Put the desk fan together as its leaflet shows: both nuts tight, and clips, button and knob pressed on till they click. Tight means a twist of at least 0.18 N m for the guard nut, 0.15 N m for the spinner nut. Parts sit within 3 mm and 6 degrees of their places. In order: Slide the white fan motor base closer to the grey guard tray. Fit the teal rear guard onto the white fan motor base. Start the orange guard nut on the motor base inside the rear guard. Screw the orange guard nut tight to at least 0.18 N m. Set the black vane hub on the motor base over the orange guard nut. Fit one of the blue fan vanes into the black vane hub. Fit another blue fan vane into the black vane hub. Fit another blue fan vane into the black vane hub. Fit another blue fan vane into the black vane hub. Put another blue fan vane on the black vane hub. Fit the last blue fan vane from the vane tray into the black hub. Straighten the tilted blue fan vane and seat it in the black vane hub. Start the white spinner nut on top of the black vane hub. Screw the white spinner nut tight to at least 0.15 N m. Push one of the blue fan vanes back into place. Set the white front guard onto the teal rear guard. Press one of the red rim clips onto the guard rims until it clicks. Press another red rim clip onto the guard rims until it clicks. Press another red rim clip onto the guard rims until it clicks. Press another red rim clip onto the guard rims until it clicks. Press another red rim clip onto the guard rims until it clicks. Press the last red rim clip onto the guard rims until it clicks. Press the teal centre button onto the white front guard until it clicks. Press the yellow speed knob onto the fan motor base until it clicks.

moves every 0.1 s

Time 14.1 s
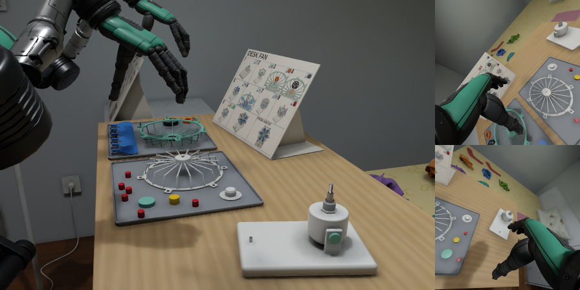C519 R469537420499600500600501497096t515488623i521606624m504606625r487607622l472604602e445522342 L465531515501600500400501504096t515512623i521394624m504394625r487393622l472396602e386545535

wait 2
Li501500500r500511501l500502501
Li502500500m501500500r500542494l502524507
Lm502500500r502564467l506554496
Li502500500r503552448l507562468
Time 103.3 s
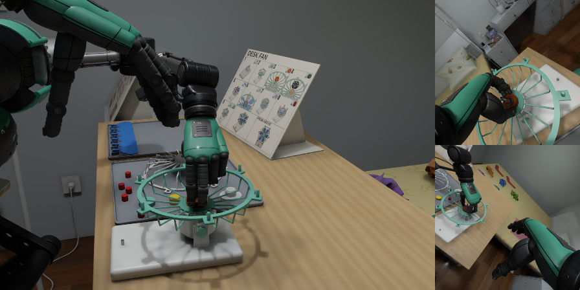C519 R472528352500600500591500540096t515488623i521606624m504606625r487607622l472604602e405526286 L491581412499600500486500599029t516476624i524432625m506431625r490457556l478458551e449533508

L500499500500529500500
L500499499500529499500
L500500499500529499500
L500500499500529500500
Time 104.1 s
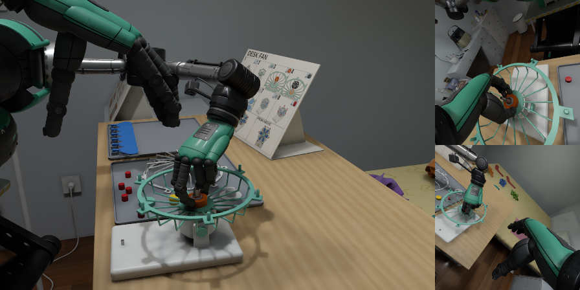C519 R472528352500600500591500540096t515488623i521606624m504606625r487607622l472604602e405526286 L491581413500600500567500575029t515476624i524432625m506431625r490457556l478458551e458537491

L499500499500529500500
L499500499500529500500e508496472
L499499499501529500500
L499499499501529500500
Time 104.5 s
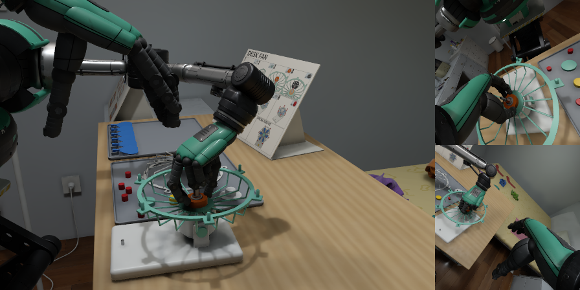C519 R472528352500600500591500540096t515488623i521606624m504606625r487607622l472604602e405526286 L491582413500600499591501542029t515476624i524433625m506431625r490457556l478458551e461536480

L499500499501525500500t500480494i499510497m500509497
L499500499501515500500t500495499i500502499m500502499
Lt500501500i500499500m500499500
Lt500501500i500498500m500498500
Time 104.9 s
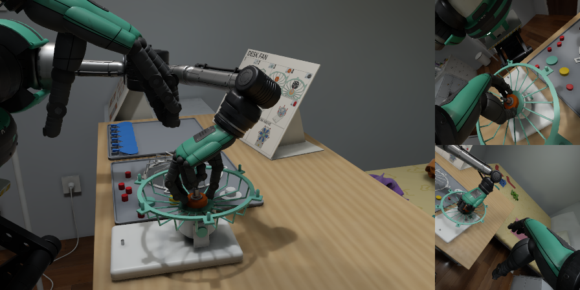C519 R472528352500600500591500540096t515488623i521606624m504606625r487607622l472604602e405526286 L491582413499600500598501519032t516479624i524432625m506431625r490457556l478458551e461535473

Lt499501500i500498500m500497500
Lt499501500i500497500m500497500
Lt499505499i500493500m500493500r500501502l500501501
Lt499506499i499493500r500503503l500500503
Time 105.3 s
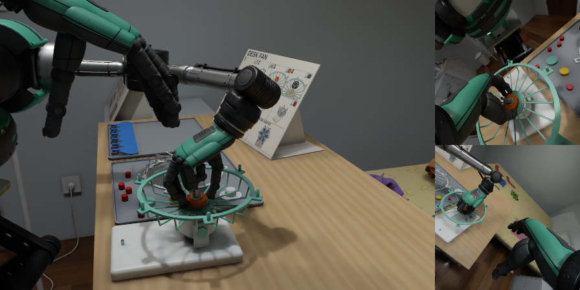C519 R472528351500600500591500540096t515488623i521606624m504606625r487607622l472604602e405526286 L491582412499600500598500519039t516481624i524428625m506427625r490457556l478458551e461535473

Lt499505500r500501505l500501504
Lt500501500r500501503l501503504
L500499500500494500500m500500501r500499505l501502505
L500500500500474499500t500498500i500499500r500501505e496501525
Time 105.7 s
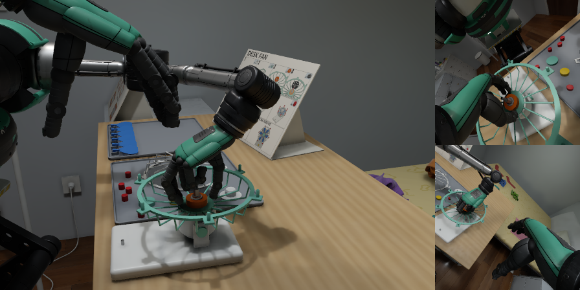C519 R472528351500600500591500540096t515488623i521606624m504606625r487607622l472604602e405526286 L491581412500600501597500522047t515485624i523423625m506422625r490459561l479461556e461536474

L500500500500454499500r500501505
L500500501500445500500l500500502e487503552
L499499501499444500500
L499499501499444500500e479496551
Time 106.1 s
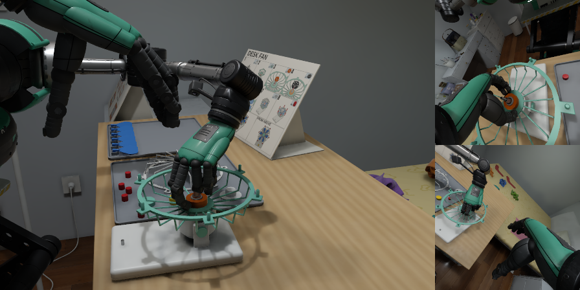C519 R472528352500600500591500540096t515488623i521606624m504606625r487607622l472604602e404526286 L491582412500600501559499580046t515484624i523422625m506423626r490460566l478461559e457536493

L499499500499444500500
L500499500500446500500
L499500500499448500500e483483528
L500499500499451499500
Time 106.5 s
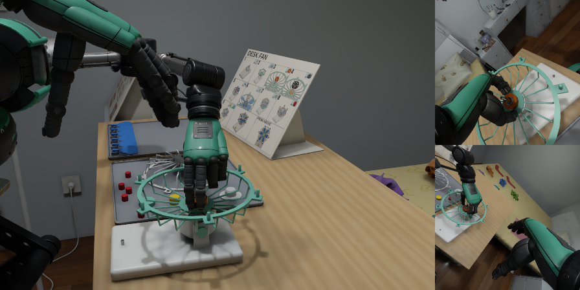C519 R472528352500600500591500540096t515488623i521606624m504606625r487607622l472604602e404526286 L491582412499600501487499599046t515484624i523422625m506423626r490460566l478461560e449532508

L499499500499454499500
L499499499500455499500e497499503
L500499499500452500500e504512495
L500499499500449500500
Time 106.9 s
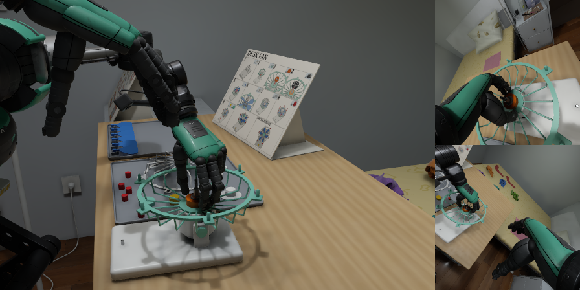C519 R472528352500600500591500540096t515488623i521606624m504606625r487607622l472604602e404526286 L490582412498600500428499570046t515484624i523422625m506423626r490460566l478461560e448530510

L501500500500446499500
L501499500501444499500t500496500i500504500m500505499
L500500500501444500500e523498456
L500499500502452500500t500496501m500505500
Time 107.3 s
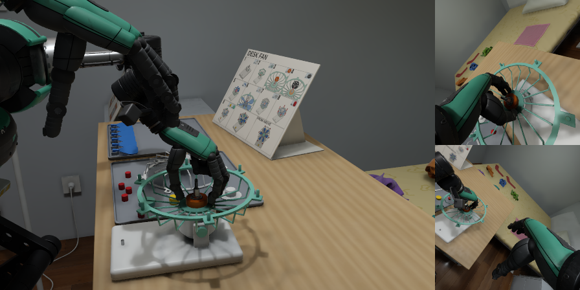C519 R472528352500600500591500540096t515488623i521606624m504606625r487607622l472604602e405526286 L491582412499600498400499499041t515481624i523425625m506426625r490460566l478461560e455531498

L500499500502473499500t500496500i500504500m500504500
L499500500t500496500i500504500m500504500
L499501501501498500500t500495500i500504500m500505500
Lt500501500i500504500m500499500
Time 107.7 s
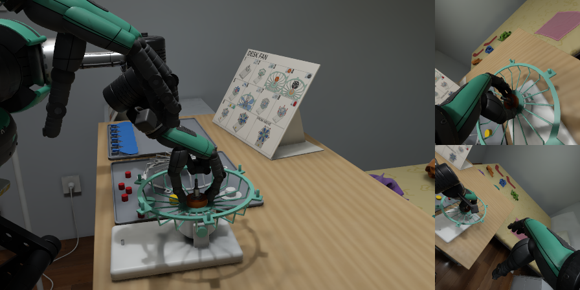C519 R472528351500600500591500540096t515488623i521606624m504606625r487607622l472604602e405526286 L491582412500600499403500475034t515478624i523429625m506430625r490460566l478461560e458531491

Li500501500m500499500
L499500500500505501500t500489497i500503499m500505498r500500499l501500499
L499500500500515501500t501477494i499509498m500511496r500500497l501500497
L499500500500523501500t501477494i499510498m500512496
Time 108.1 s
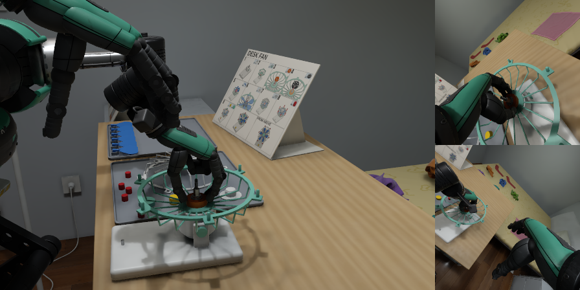C519 R472528351500600500591500540096t515488623i521606624m504606625r487607622l472604602e405526286 L491582412499600499401499484031t516476624i524430625m506430625r490460565l479461559e457531493

L500500501500527500500t501480495r500500497l501500497e490498522
L500500501500528500500t501477493i498511497m499513496r500500497l501500497
L500500500500528500500t501474492i498513496m499514495r500500497
L500501500499528500500t502471490i498514496m499515494r500500497l500500498
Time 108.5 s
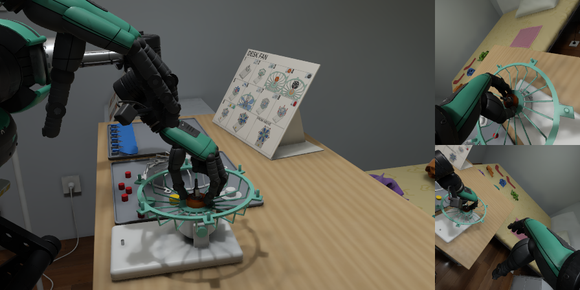C519 R472528351500600500591500540096t515488623i521606624m504606625r487607622l472604602e405526286 L491582412499600500403499523029t516475624i523431625m506431625r490460561l479461555e453530502

L500501501499528500500r500500497l500500498
L500501501499528500500t502471490m500515495l500500498e489500516
L500501500500528500500r500499498l500499498
L500501500500528500500
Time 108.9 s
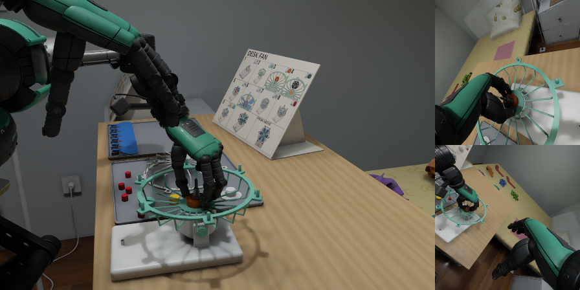C519 R472528352500600500591500540096t515488623i521606624m504606625r487607622l472604602e404526286 L490581412499600500420499559027t516474624i523432625m505431625r491460558l479461553e449531509

L500502501499528501500t501476492i499511497m500513495r500499499
L500504501499527501500t502477492i499509498m500514495r499499499l500499499
L500504501500527501500t502476492
L500504501500528500500t502475491i499510498m500515495r499499499
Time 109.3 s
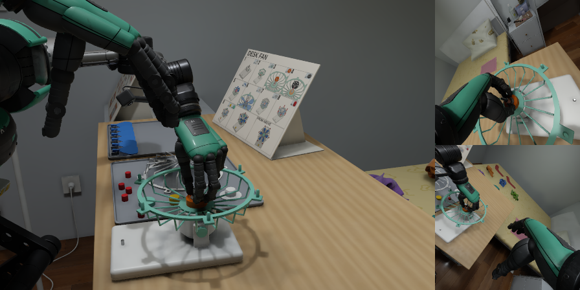C519 R472528352500600500591500540096t515488623i521606624m504606625r487607622l472604602e404526286 L491581412499600500448500586021t516470623i523436624m505432625r490459557l478459551e447532511

L500504501500528500500t502474490i499510497m500515494r500498499l500499500
L500504501500528501500e505506493
L500504500500528501500
L500504500500528501500
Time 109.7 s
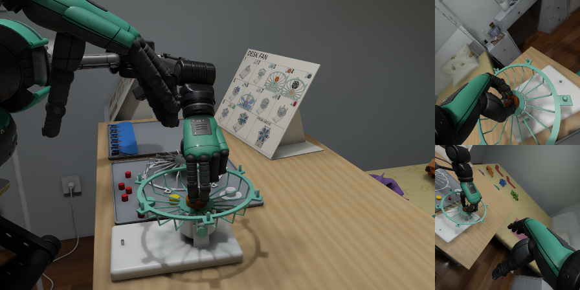C519 R472528352500600500591500540096t515488623i521606624m504606625r487607622l472604602e405526286 L491581412499600499480500598021t518471623i524436624m505433625r490457556l478458551e449535509

L499504500500529501500
L500500500500500500500
hold
hold
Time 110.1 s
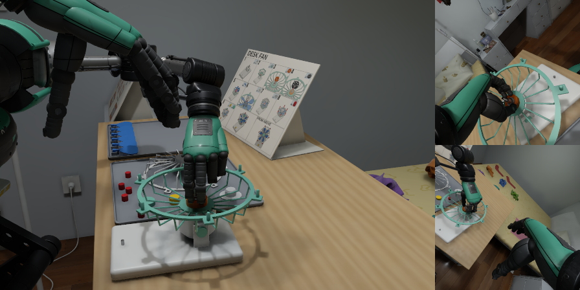C519 R472528352500600500591500540096t515488623i521606624m504606625r487607622l472604602e405526286 L491580412500600499495501600021t519471624i524437624m505433625r490457556l478458551e450536508

hold
hold
L500500500
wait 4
Lt499476492i498508498m500513495
Lt497489497i499500500m501505498r500502502l500500501
Lt496506500i500490501m501494500r500502506l500501504
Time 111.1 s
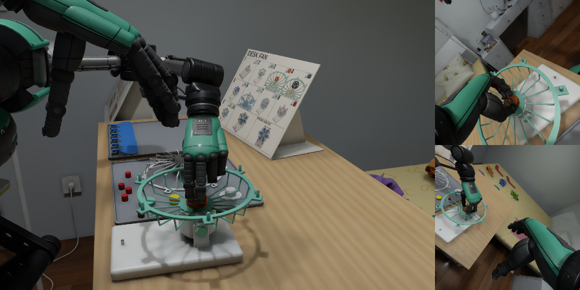C519 R472528352500600500591500540096t515488623i521606624m504606625r487607622l472604602e405526286 L491580412499600499495501600021t519471624i524436624m505433625r490458557l478458551e450536508

Lt496513501i500486501m501490500r500502508l501502505
Lt495515501i500485501m501489500l500502504
Lt496515500i500493500m500493500r500500504l500500502
Lt499505500m500498500r500500502l500500502
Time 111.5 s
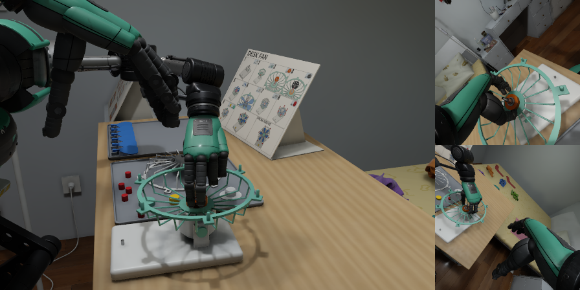C519 R472528351500600500591500540096t515488623i521606624m504606625r487607622l472604602e405526286 L491581412499600499495501600045t515483625i524422625m506423625r490460564l478460556e450536508

Lt500500499
Lt501497500r500500501
Ll500500501
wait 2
Lt500496500i500505500m500505500l501501501
hold
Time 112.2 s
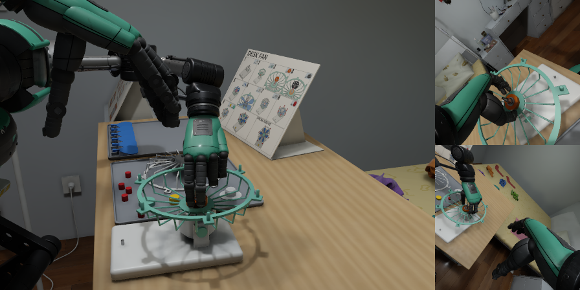C519 R472528351500600500591500540096t515488623i521606624m504606625r487607622l472604602e405526286 L491581412499600499495501600045t515483624i524423625m506423625r490460566l478460559e450536508

Lt500496500i500505500m500505500
Lt500496500i500505500m500505500
Li500504500m500505500
Lt500496500i500505500m500505500
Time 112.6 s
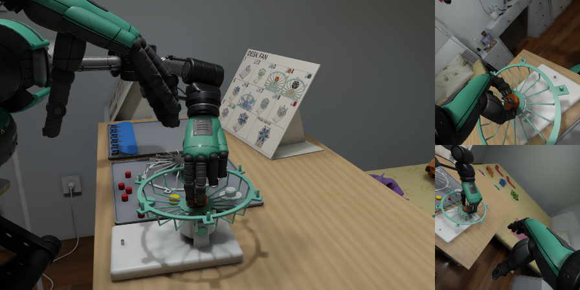C519 R472528351500600500591500540096t515488623i521606624m504606625r487607622l472604602e405526286 L491581412499600499495501600034t515478624i524430625m506430625r490460566l479461559e450536508

Lt500496500i500505500m500505500
Lt500499500m500505500
Lt500501500i500505500m500500499
Li500505500m500499500
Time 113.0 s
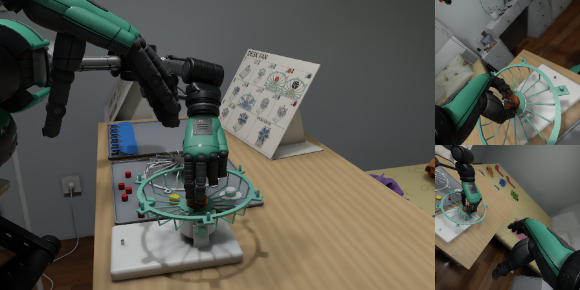C519 R472528351500600500591500540096t515488623i521606624m504606625r487607622l472604602e405526286 L491580412499600499495501600029t515477624i524434625m506433626r490460566l479461559e450536508

Li500505500
Li500506500
Li500507500
Li500508499
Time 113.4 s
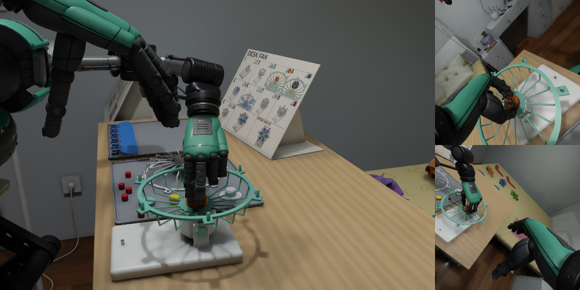C519 R472528351500600500591500540096t515488623i521606624m504606625r487607622l472604602e405526286 L491580412499600499495501600028t515478624i524438626m506432626r490460566l479461559e450536507

Li499508499
Lt500494499i499505498m500503499
Lt501482496i497510496m500509497r500500498l500500498
Lt502472491i497515493m499514494r500500497
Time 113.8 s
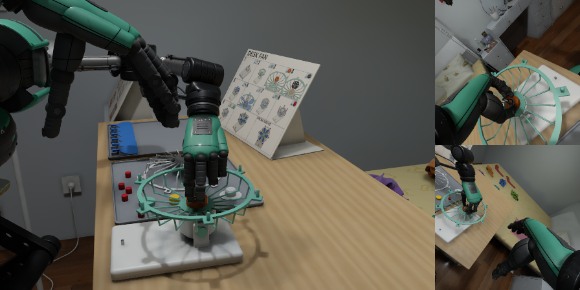C519 R472528351500600500591500540096t515488623i521606624m504606625r487607622l472604602e405526286 L491580412499600499495501600021t515473624i524440626m506434625r490460566l479461559e450536507

Lt503472490i496518493m499513494l501500497
Lr500500497
Lr500500497l501499497
hold
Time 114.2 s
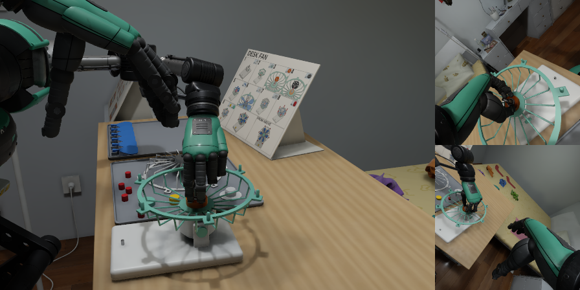C519 R472528351500600500591500540096t515488623i521606624m504606625r487607622l472604602e405526286 L491580412499600499495501600020t515472624i524440626m505434625r490460562l479460555e450536507

Lr500500497l500500498
Lr500500497l500500498
hold
L501503502501505500500r500499497l500499498
L502506503501515500500
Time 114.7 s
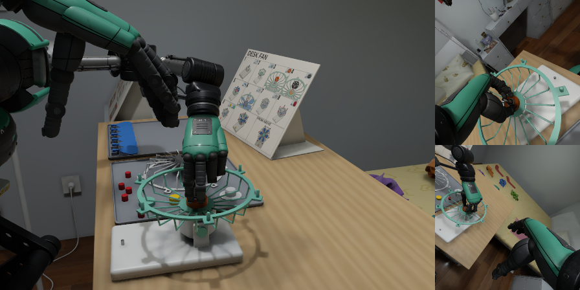C519 R472528351500600500591500540096t515488623i521606624m504606625r487607622l472604602e405526286 L491580412499600499497501600020t515472624i524440626m505434625r490460558l479460553e450536507

L502508504501524499500
L502508504501527499500
L501508503501528500500m500503499r499499499l500499499
L500508503502529501500t500482492
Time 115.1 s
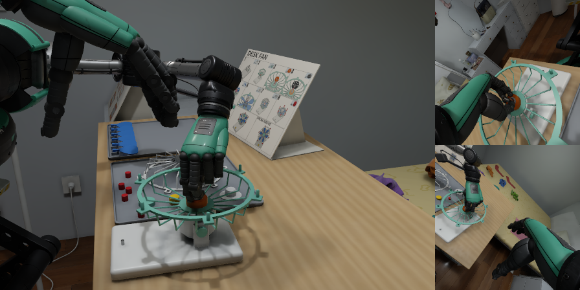C519 R471528351500600500591500540096t515488623i521606624m504606625r487607622l472604602e404526286 L491580412500600498532501595007t519464622i522437627m505447619r490459557l479459551e453539501

L501500500500498500500r499499499
Lr500498499
Lt499477491i497525492m500505500
Li497526491
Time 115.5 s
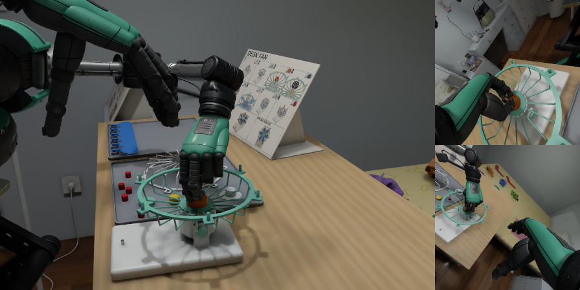C519 R471528352500600500591500540096t515488623i521606624m504606625r487607622l472604602e405526286 L491580412500600498530502595006t518464622i523437627m505447620r490457556l478458551e453540501

L501501500i497527491m500505499
Lt499480492i496524492
Lt500492497i493507498m500500499
Lt501502500i495496500m500498500
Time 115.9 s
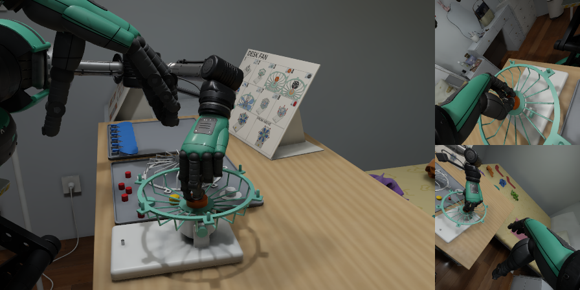C519 R471528352500600500591500540096t515488623i521606624m504606625r487607622l472604602e405526286 L491580413500600498530502595001t518462622i529442627m505449620r490457556l478458551e453540501

Lt501503500i495494500m500498500
Lt500503500i496496500m500497501
Lt500503500i498497500m500496501
Lt499505500i498495500m500494501
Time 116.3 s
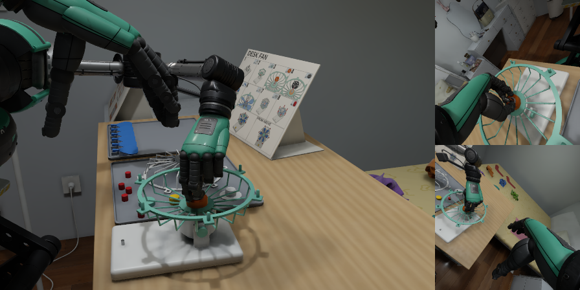C519 R472528351500600500591500540096t515488623i521606624m504606625r487607622l472604602e405526286 L491580412500600498530502595009t519466622i524437627m505446621r490457556l478458551e453540501

Lt498513502i499487499m500486503r500501502l500501501
Lt497517502i500480497m501480504r500502506l500502505
Li499480496m501483503r500502504l500501504
Lt498507501i500494499m501489502r500502507l501501506
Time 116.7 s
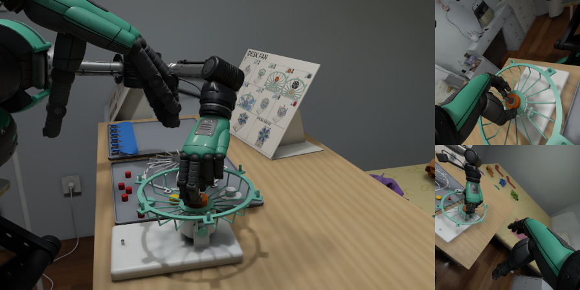C519 R472528351500600500591500540096t515488623i521606624m504606625r487607622l472604602e405526286 L492580412500600498530501595043t516482624i523419625m506427625r490459560l478460554e453540501

Li500502501
Li501506501r500501505l501501504
Lm500499500r500500502l500500502
hold
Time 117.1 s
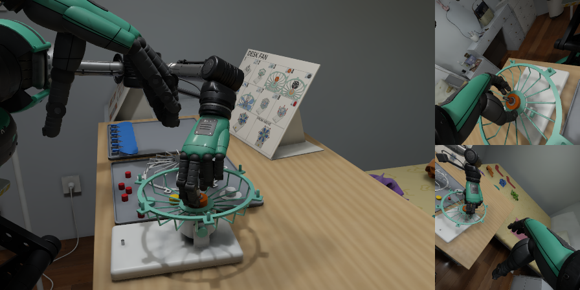C519 R472528351500600500591500540096t515488623i521606624m504606625r487607622l472604602e405526286 L492580412500600498530501595047t515484625i524422625m506423625r490460566l479461559e453540501

hold
L500501500500480500500e493494514
L499502500501461500500
L498503501501452500500
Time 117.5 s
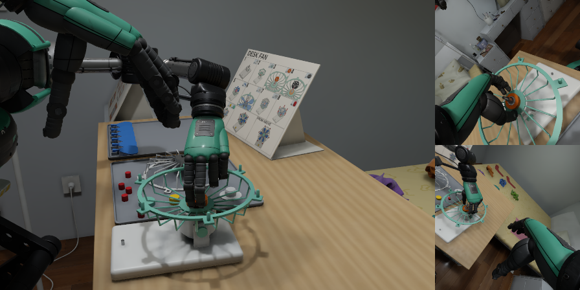C519 R472528351500600500591500540096t515488623i521606624m504606625r487607622l472604602e405526286 L492581412500600500504500600047t515484625i524422625m506422625r490460566l478461559e451538506

L498502500500451500500
L498503499499451500500
L499502499499455500500t500497500i500502501m500503500e497488504
L500501500499471500500t500495500i500504501m500505500
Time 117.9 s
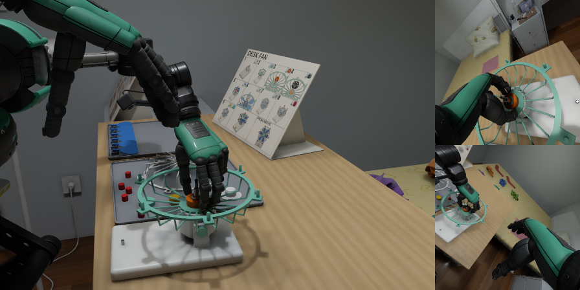C519 R472528351500600500591500540096t515488623i521606624m504606625r487607622l472604602e405526286 L491582412500600499436501577044t515483625i524423625m506424625r490460566l478461559e447533511

Li500504500m500505500
Lt500495500i500506500m500505500
L500500500501500500500t500495500i500506500m500505500
Lt500501500i500505500m500505500
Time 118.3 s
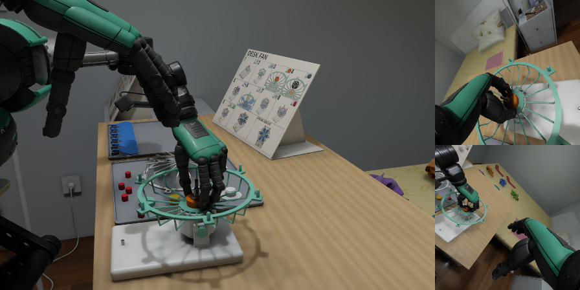C519 R472528352500600500591500540096t515488623i521606624m504606625r487607622l472604602e404526286 L491582412500600499433500574034t515479625i524430626m506430625r490460566l478461559e447532511

Li500506500m500505500
Lt500492498i500504499m500502499
L499500500t501478495i499508498m500507497r500499498l501500498
Lt503468490i498513496m500512495r500500497
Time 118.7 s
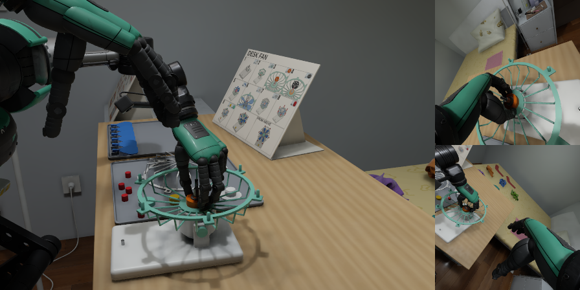C519 R472528351500600500591500540096t515488623i521606624m504606625r487607622l472604602e404526286 L491582412500600499433500574031t515478624i524431626m506432625r490459565l479461558e448532511

Lt504467489i498515496m500513495l501500497
Lt504468489i498516495m499515494r500500497
Lr500500497l500500498
Ll500500498
Lr500500497l500500498
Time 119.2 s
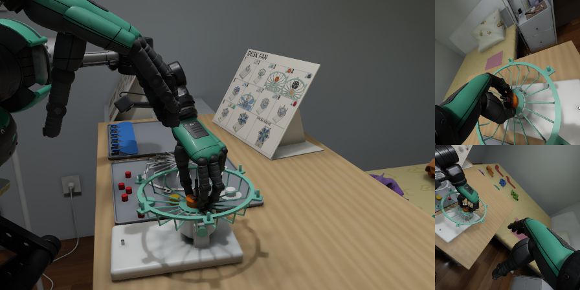C519 R472528352500600500591500540096t515488623i521606624m504606625r487607622l472604602e404526286 L491582412500600499433500574030t514477624i524432625m505432625r490460561l479461555e447532511

L500499500500502500500
L500500500500511500500r500499497l500499498
L500500499500522500500
L499500499500528500500
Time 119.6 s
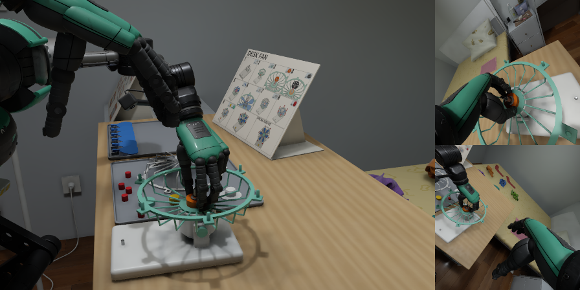C519 R472528352500600500591500540096t515488623i521606624m504606625r487607622l472604602e404526286 L492582413500600500449500586029t519476624i523431625m505434625r490459558l479460553e447533511

L498500499500530500500i498517495m501512495r499499499l500499498
L497500498499530500500t496469489r499499499
L499499500500492500500
Lt492469490i499519495r500499499
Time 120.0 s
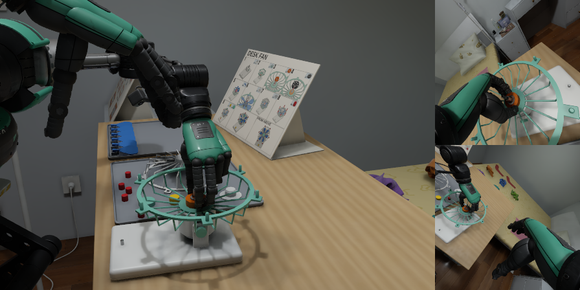C519 R472528352500600500591500540096t515488623i521606624m504606625r487607622l472604602e404526286 L492582413500600500458500591029t519476624i523430626m506433625r490458557l478459551e448535510

hold
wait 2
Lt498481494i499511497m500508497
Lt499497500i500502500m500501500
Lt500501500i500499500m500499500
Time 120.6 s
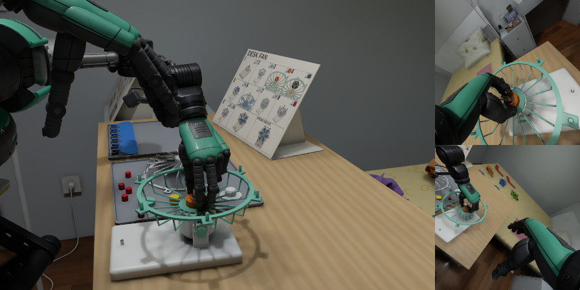C519 R472528351500600500591500540096t515488623i521606624m504606625r487607622l472604602e404526286 L492582413500600500456500590031t518477625i524429626m506432625r490458556l478459551e447534511

L500500500500500500500t500501500i500499500m500498500
Lt500501500i500498500m500498500
Lt500502500i500498500m500497500
Lt499507499i499493499m500493500r500501502l500501501
Lt498507499i500494499m500493500r500501504l500501503
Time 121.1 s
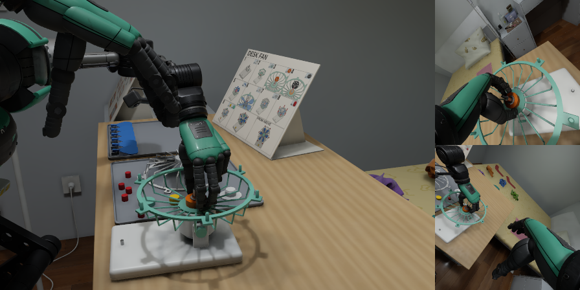C519 R472528351500600500591500540096t515488623i521606624m504606625r487607622l472604602e404526286 L492582413500600500456500590042t517482624i523424625m506426625r490458557l478459551e447534511

Lt498505500i500496500l501503504
Lt498501500m501497500r500501506l501501505
hold
Li500501500r500501505l500500503
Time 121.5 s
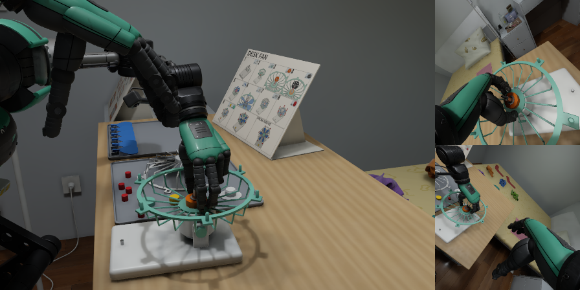C519 R472528351500600500591500540096t515488623i521606624m504606625r487607622l472604602e404526286 L492582413500600500456500590048t515485624i524422626m507422625r490460563l479461557e447534511

Lr500500502
Lr500500502l500500502
hold
Lt500496500i500505500m500504500
Lt500495500m500505500
Li500506500
